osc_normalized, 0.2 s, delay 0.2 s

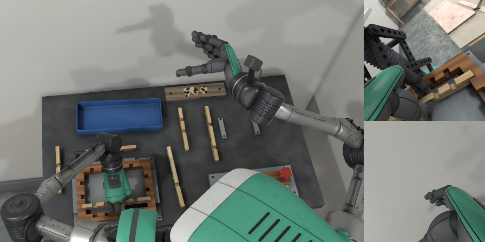R 437 125 608, 23 94 -25, 97 -25 -7, 96, tips 15 -12 123, 21 106 124, 4 106 125, -13 107 122, -28 104 102. L 280 306 33, -4 -3 -100, 96 28 -5, 8, tips 15 -35 125, 24 -58 126, 7 -59 125, -10 -43 55, -22 -42 50. Base. Camera -225 154 1459, 50 -2 -87, 7 -100 6

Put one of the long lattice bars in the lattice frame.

[0.000, 0.000, 0.000, 0.000, 0.000, 0.000, -1.00, 0.000, 0.000, 0.000, 0.000, 0.000, 0.000, 0.000, 0.000, 0.000, 0.000, 0.000, 0.000, 0.000, 0.000, 0.000, -0.001, -0.001, 0.106, 0.000, 0.000, 0.000, 0.72, -0.001, 0.014, 0.002, 0.001, -0.015, 0.001, 0.000, -0.012, 0.000, 0.000, 0.000, 0.000, 0.000, 0.000, 0.000, 0.000, 0.000, 0.000]
